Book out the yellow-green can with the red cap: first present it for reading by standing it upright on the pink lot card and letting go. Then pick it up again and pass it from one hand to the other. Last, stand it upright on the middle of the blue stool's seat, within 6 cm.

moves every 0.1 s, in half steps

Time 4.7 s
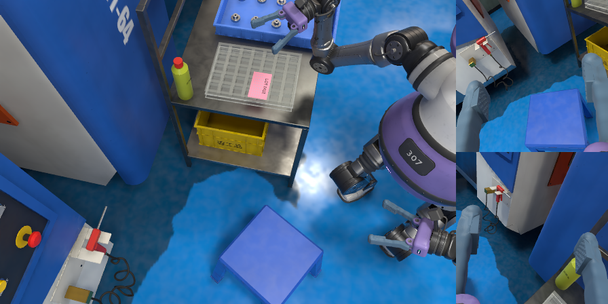C563 R518718454415519451450499586100e581785490 L589749325416528546551516584100e673803314

R500500500500500500492
R493506504501502497500
R483518510502504495500
R466534521503508489500
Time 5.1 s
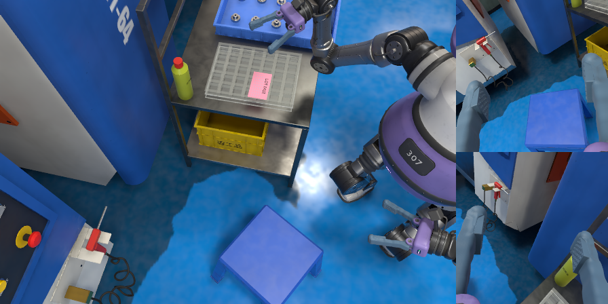C563 R515721455415522453452500588092e581786491 L589749325416528546551516584100e673803314

R449550531505514484500
R436562538504516479500
R430568543505518476500
R429572544507520476500
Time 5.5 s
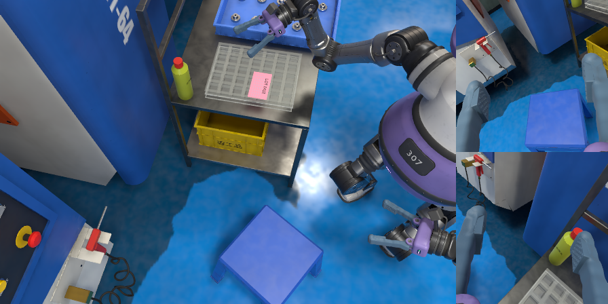C563 R501734464414538465463503593092e583785493 L589749325416528546551516584100e673803314

R429572544507520476500
R429572544505518476500
R429570544505520476500e484484504
R429570544507520476500
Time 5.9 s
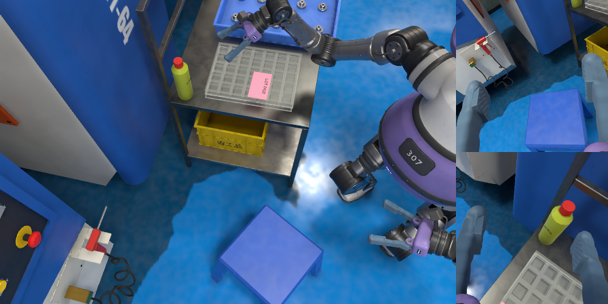C563 R485750473419555479477504597092e581782495 L589749325416528546551516584100e673803314

R429570542507520476500
R429572542505520476500
R430572539506520478500
R432570534506518478500e461472487
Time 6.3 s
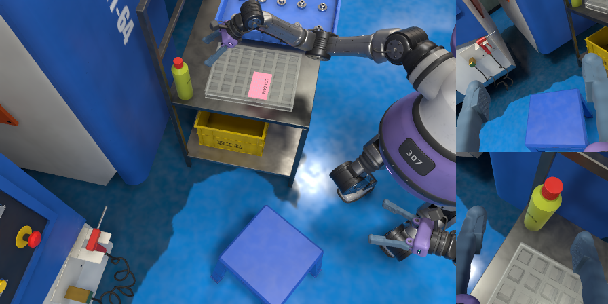C563 R470767482428569492492503600092e575776496 L589749325416528546551516584100e673803314

R435568527504516479500e459462493
R449556519505514484500e468460500
R467538514503512489500
R481520504502506495500
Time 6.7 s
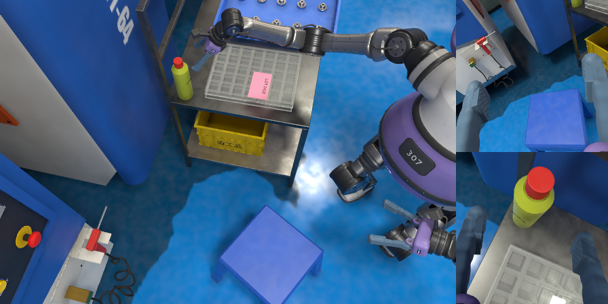C563 R460778486437578501502500600092e568768494 L589749325416528546551516584100e673802314

R493508499
hold
hold
R497502499
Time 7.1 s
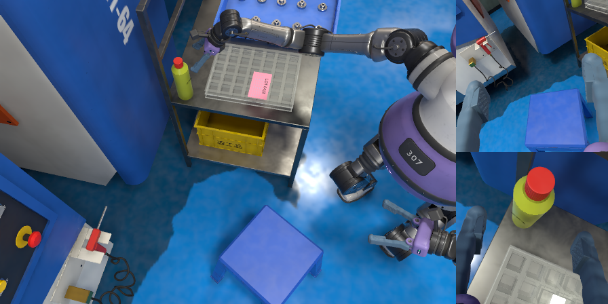C563 R460778486437578501502500600092e567768494 L589749325416528546551516584100e673802314

R491510500
R484520500e495490503
R472532499e489486501
R462544501
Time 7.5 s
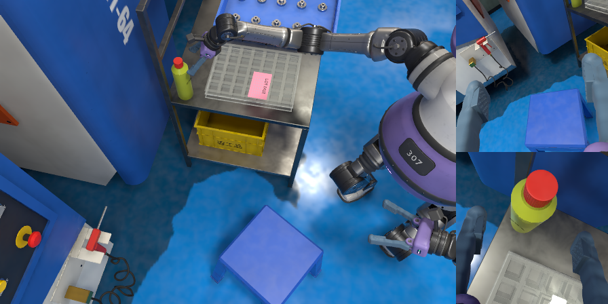C563 R455784486437578501502500600092e566766493 L589749325416528546551516584100e673803314

R456556499500500500500
R453560499
R456554499e474484469
R463546500e476480474
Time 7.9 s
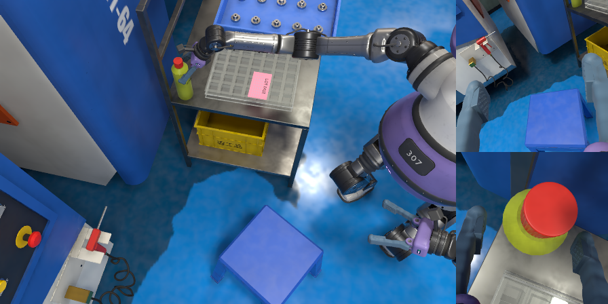C563 R445796486437578501502500600092e560764486 L589749325416528546551516584100e673803314

R474532503
R481522499
hold
R497502499
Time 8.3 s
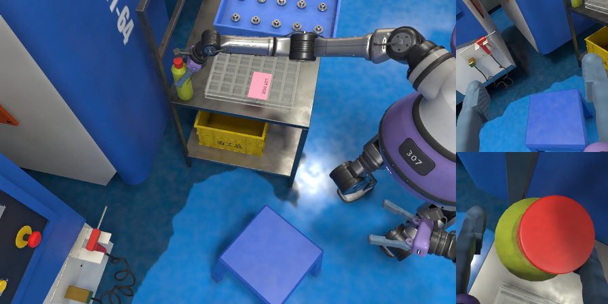C563 R442800486437578501502500600092e556762482 L589749325416528546551516584100e673802314

hold
R500500500500500500460
R500500500500500500460
R500500500500500500460
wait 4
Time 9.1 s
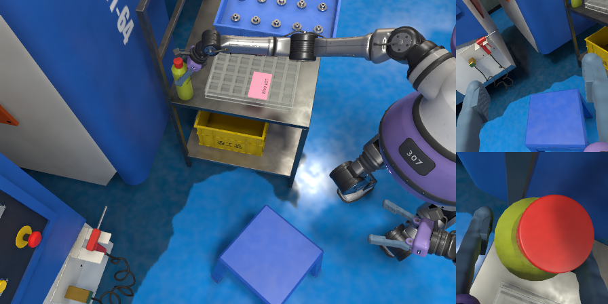C563 R442800486437578501502500600068e556762482 L589749325416528546551516584100e673802314

R500500500500500500465
hold
hold
R502500499
R511492499
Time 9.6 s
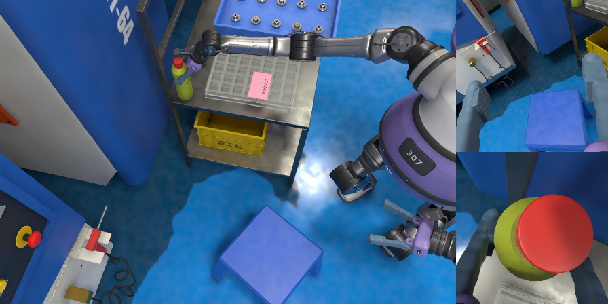C563 R442800486437578501502500600063e557762482 L589749325416528546551516584100e673802314

R519482496
R516458496
R511436496
R506422499
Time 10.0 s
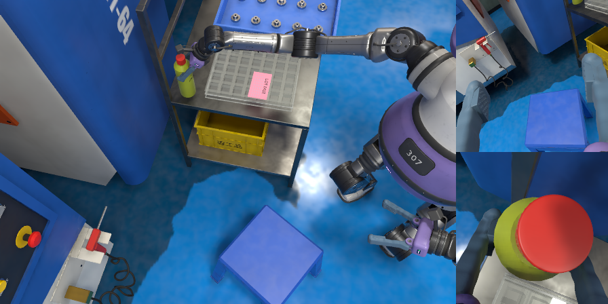C563 R445792486437578501502500600063e559762487 L589749325416528546551516584100e673802314

R502420499
R500436500
R500454500
R500478500
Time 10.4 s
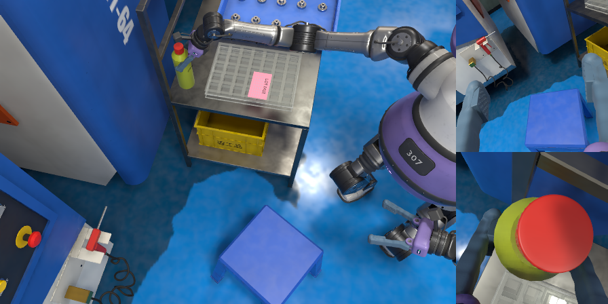C563 R446779485437578501502500600063e557757488 L589749325416528546551516584100e673802314

hold
R500498500
hold
hold
hold
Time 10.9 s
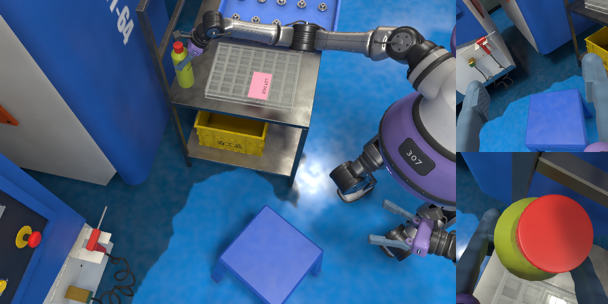C563 R445778486437578501502500600063e557757488 L589749325416528546551516584100e673802314

R518498499
R537496500e527524528
R563496502500498500500
R585498501500492500500
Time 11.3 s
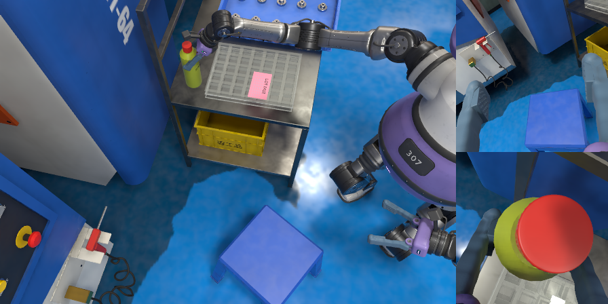C563 R456778485437577500501500600063e563761494 L589749325416528546551516584100e673803314

R598496500500486500500e578524573
R603496500499482498500e578524562
R606498498499478498500e579532547
R608498497499478498500e580540533
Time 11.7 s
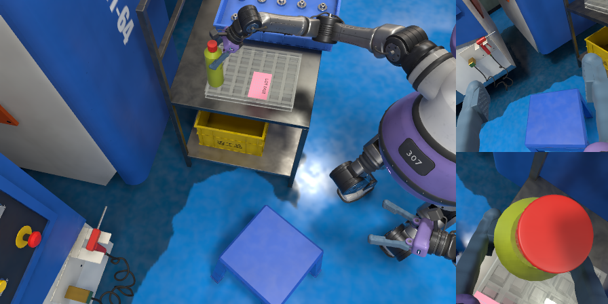C563 R478778485437577491486500599063e581768508 L589749325416528546551516584100e673803314

R609496499501478497500e578544521
R610496500502478499500
R610498500500478500500
R610500500499478498500
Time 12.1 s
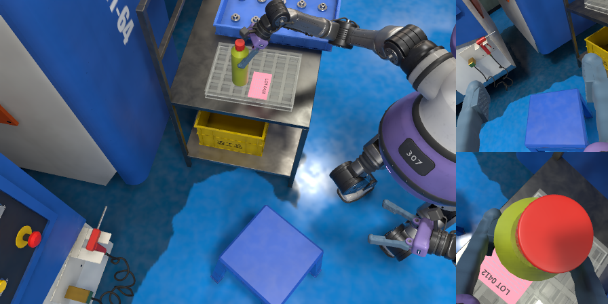C563 R502777485439577481470500595063e598778511 L589749325416528546551516584100e673803314

R603510500499482498500
R591520499500488500500
R562528500
R531530501
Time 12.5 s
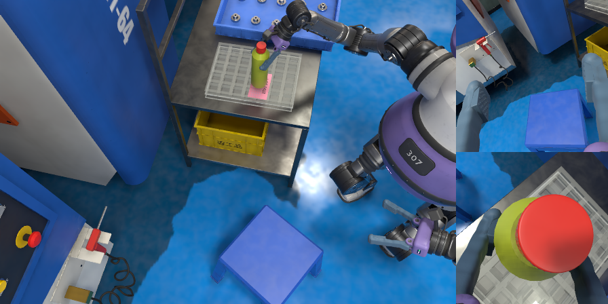C563 R519782485441577477463500593063e614786509 L589749325416528546551516584100e673803314

R510520501
hold
hold
R502500499
R500504500
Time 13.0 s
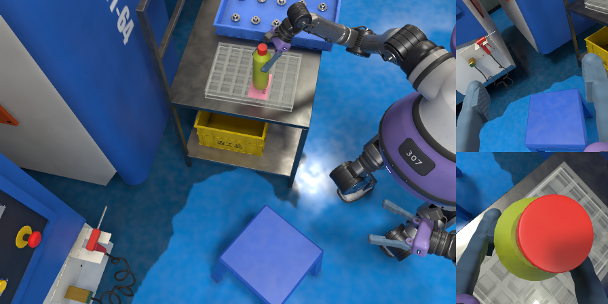C563 R519784485441578477463500593063e617787508 L589749325416528546551516584100e673803314

R500506500
R501508502
R503508501
R502506499
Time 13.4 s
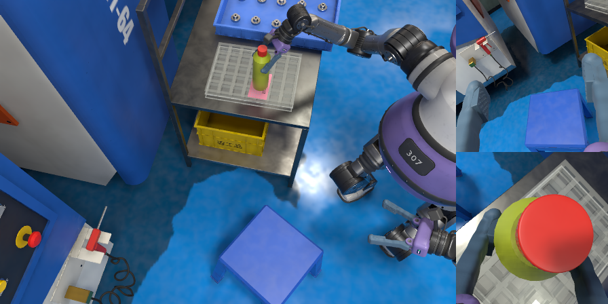C563 R519786485441578477463500593063e618787508 L589749325416528546551516584100e673803314

R500504500
R500506500
R500510500
R500498500
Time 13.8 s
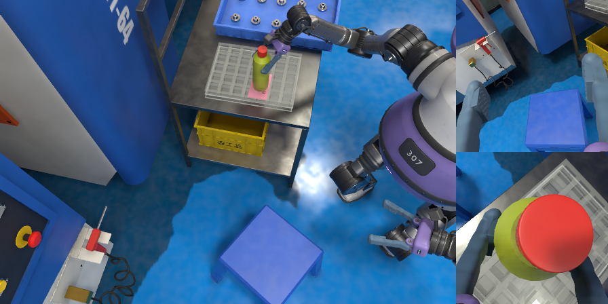C563 R519787485441578477463500593063e618787507 L589749325416528546551516584100e673803314

hold
hold
hold
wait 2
R500500500500500500529
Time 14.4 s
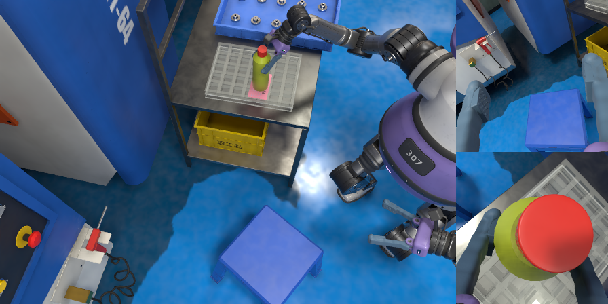C563 R519786485441578477463500593063e618787508 L589749325416528546551516584100e673803314

hold
hold
hold
hold
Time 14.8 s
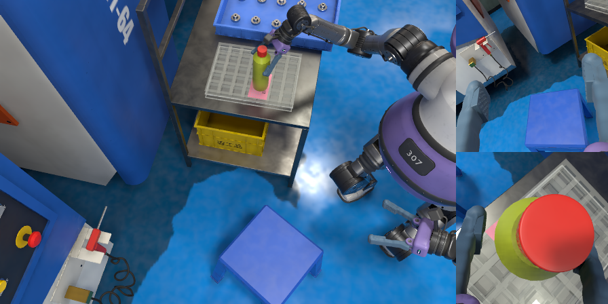C563 R519786485441578477463500593092e618787508 L589749325416528546551516584100e673803314

hold
R503498501
R511488503
R521474509
R539462517497496506500
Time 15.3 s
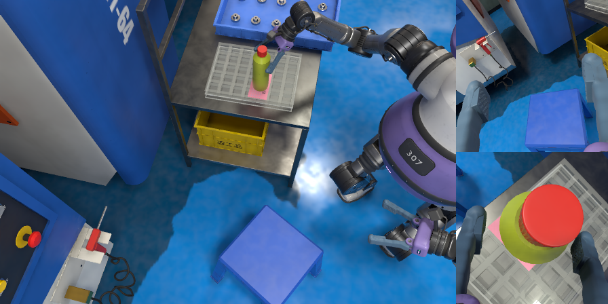C563 R523782486441577476463500593092e619787508 L589749325416528546551516584100e673803314

R552464524493494513500
R556486531489492522500
R553512533487488526500
R545534532486486528500
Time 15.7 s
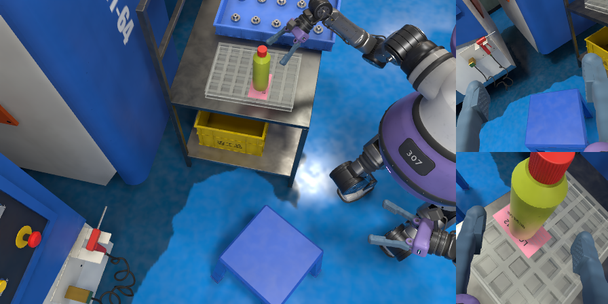C563 R534781493431564466456501590092e633793501 L589749325416528546551516584100e673803314

R536546528484488529500
R528552521485490527500e548532425
R518548515488490523500e526526440
R502536503492492518500
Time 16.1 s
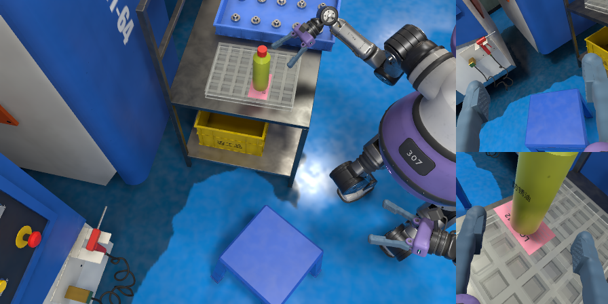C563 R540791497424545454449501586092e644800486 L589749325416528546551516584100e673802314

R494520497497496511500
R495508496
R499502498500500500500
hold
hold
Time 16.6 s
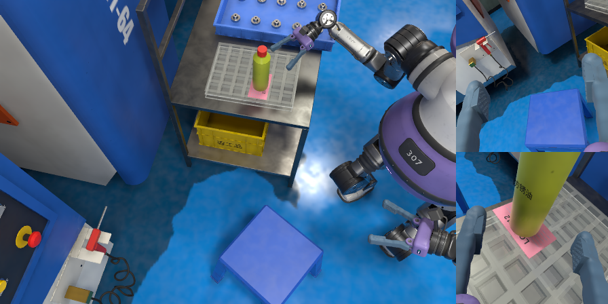C563 R539793496423542453448500585092e644801483 L589749325416528546551516584100e673803314

R487508493
R472516483
R454524471
R440532462
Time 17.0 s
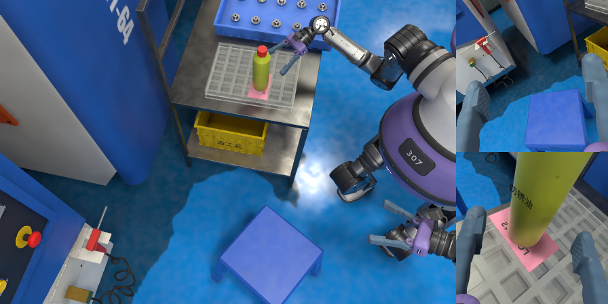C563 R531797492423543453448500585092e641802482 L589749325416528546551516584100e673803314

R435536461
R440534462500500500500e456514483
R454524471e465510483
R470516480
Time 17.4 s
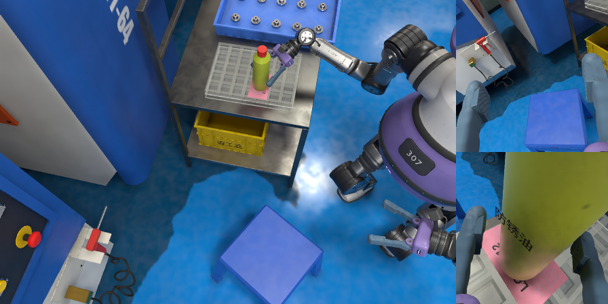C563 R519804484423542452447500585092e632805479 L589749325416528546551516584100e673803314

R486508492
hold
hold
R500500500500500500460
R500500500500500500460
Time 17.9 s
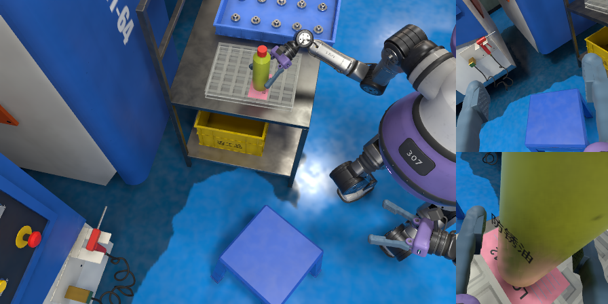C563 R518804484423542453448500585092e631805479 L589749325416528546551516584100e673802314

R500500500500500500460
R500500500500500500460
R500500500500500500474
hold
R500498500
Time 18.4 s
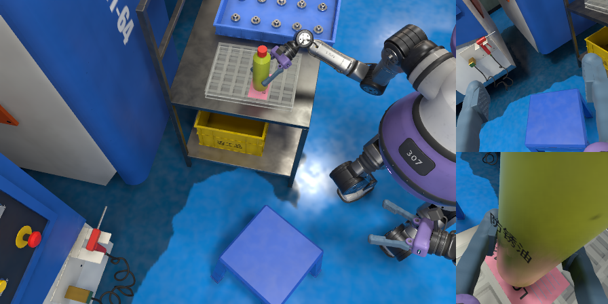C563 R518804484423542453448500585062e631805479 L589749325416528546551516584100e673802314

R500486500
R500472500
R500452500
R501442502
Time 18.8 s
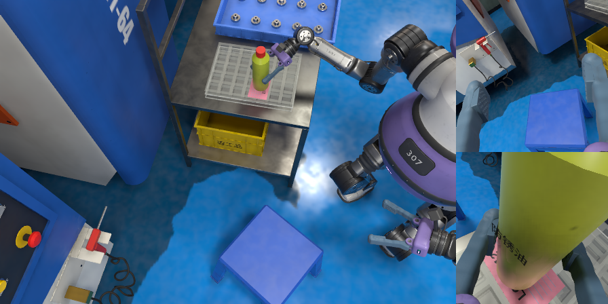C563 R518799484423543453448500585063e630804481 L589749325416528546551516584100e673802314

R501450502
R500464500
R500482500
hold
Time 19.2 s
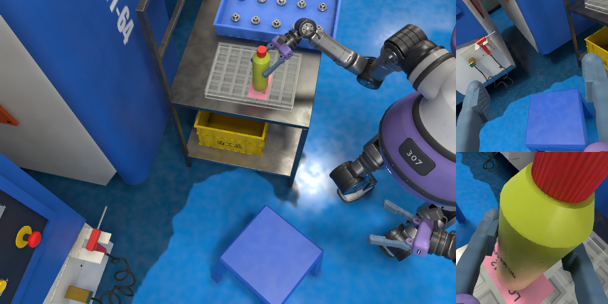C563 R518790484423543453448500585063e628803484 L589749325416528546551516584100e673802314

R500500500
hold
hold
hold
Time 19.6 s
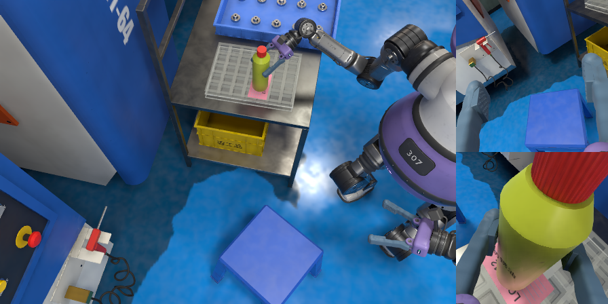C563 R518790484423542453448500585062e628803484 L589749325416528546551516584100e673802314

R500500500500500500530
hold
hold
hold
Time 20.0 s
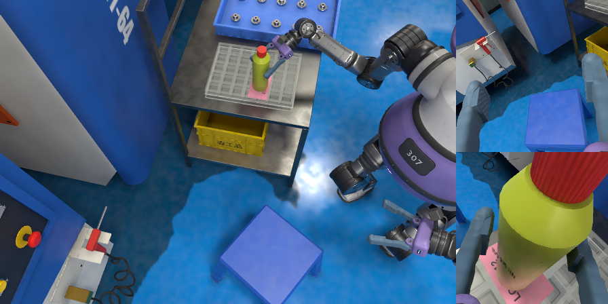C563 R518790484423542453448500585090e628803484 L589749325416528546551516584100e673802314

hold
hold
R500506500
R499518498e500506488
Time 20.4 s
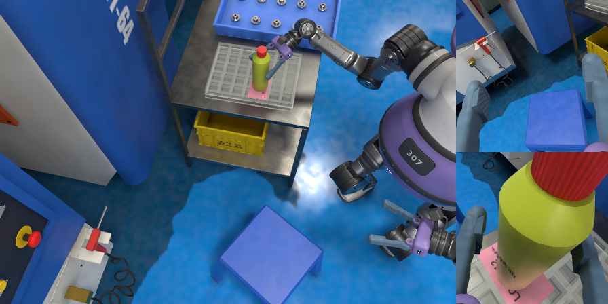C563 R518791484423543453448500585092e628803484 L589749325416528546551516584100e673802314

R499534498e504508482
R497548499e509508479
R498554501
R500546500
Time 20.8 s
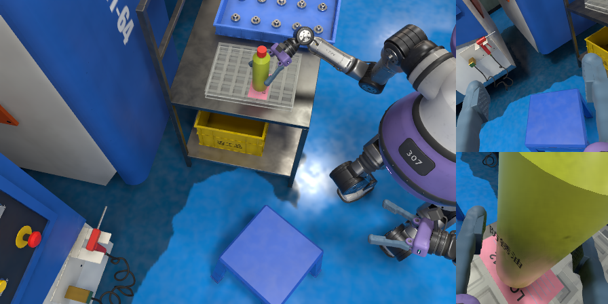C563 R518802484423542453448500585092e630805480 L589749325416528546551516584100e673803314

R500530500
R500512500
hold
R500500500500500500460
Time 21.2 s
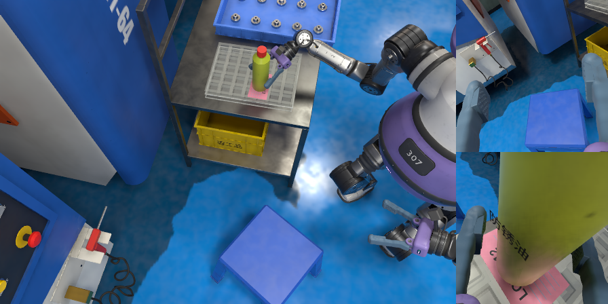C563 R518804484423542453448500585092e630805479 L589749325416528546551516584100e673803314

R500500500500500500460
R500500500500500500460
R500500500500500500463
hold
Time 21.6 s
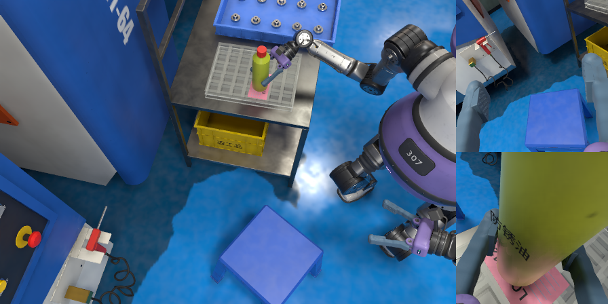C563 R518804484423542453448500585062e631805479 L589749325416528546551516584100e673803314

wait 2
R500490500
R500476500
R500454500500500500500
R500440500
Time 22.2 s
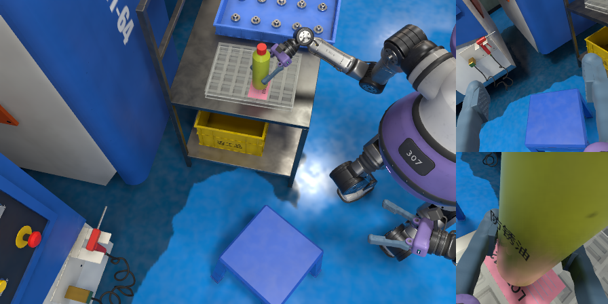C563 R518799484423543453448500585062e630804481 L589749325416528546551516584100e673803314

R500446500e484494516
R500460500
R500476500
hold
